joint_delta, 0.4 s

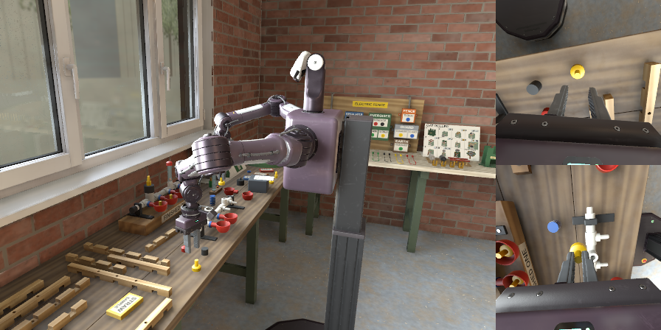R joints 109 45 -118 92 -74 12 45, 522 -265 172, 1 0 -100, -100 -1 -1, 11. L joints 102 61 -122 115 -67 -4 126, 404 280 87, 0 0 -100, 26 96 0, 34. Torso joints 740. Base. Camera -122 1257 692, 31 -91 -27, -95 -32 2

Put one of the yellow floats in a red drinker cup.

R513438514658524484715489 L501500500500499501500500 B500500500
